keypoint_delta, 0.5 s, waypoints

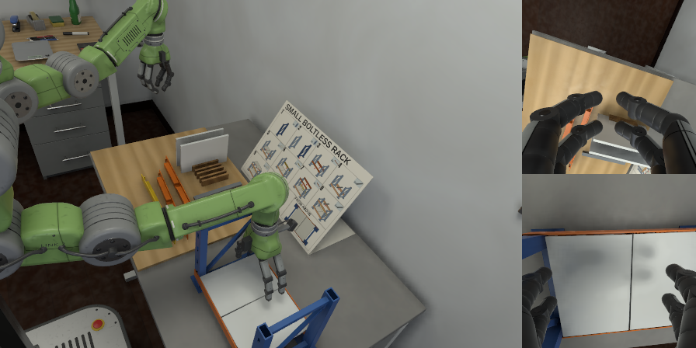R 97 762 513, 6 100 -8, 52 -10 -85, 124, tips 19 -70 147, 18 70 147, -18 70 147, -18 -70 147. L -269 623 1105, 0 100 0, 67 0 74, 14, tips 18 15 147, 18 -15 147, -18 -15 147, -18 15 146. Base. Camera 872, 9 65 75, 99 -13 0

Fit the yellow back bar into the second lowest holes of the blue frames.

R501491499503500496498501503t500503500i500497500m500497500r500503500 L500500500497500497503500504i500500500m500500500r500500500 B500500500
